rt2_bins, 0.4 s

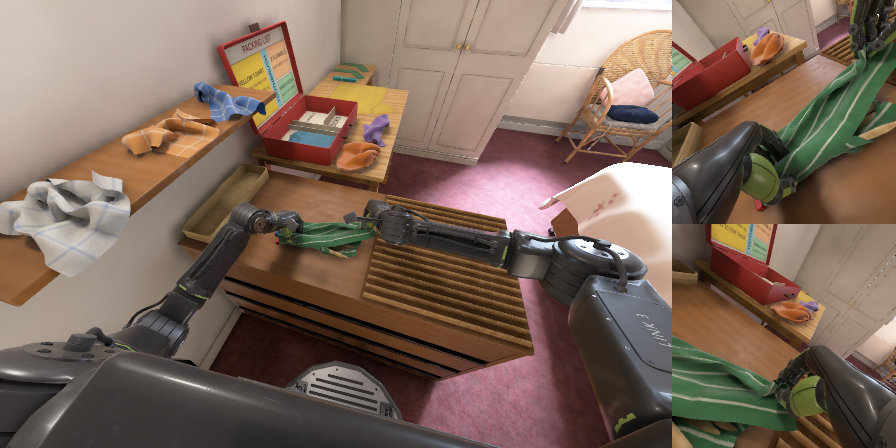R 564 17 770, 19 21 -96, 97 10 22, 0, tips 15 43 122, 21 55 125, 4 55 124, -13 51 122, -27 53 109. L 504 234 718, -1 -19 -98, -99 10 -1, 26, tips 15 -26 123, 21 -67 125, 4 -68 125, -12 -65 122, -28 -90 109. Base. Head 12 50. Camera 98 17 1313, 63 13 -77, 21 -98 0

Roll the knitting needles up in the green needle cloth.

0 128 128 128 128 128 128 254 128 128 128 128 128 128 128 128 128 128 128 128 128 128 128 128 128 131 128 128 128 204 128 126 128 128 130 128 128 131 128 128 130 128 128 128 128 128 128 128 128 128
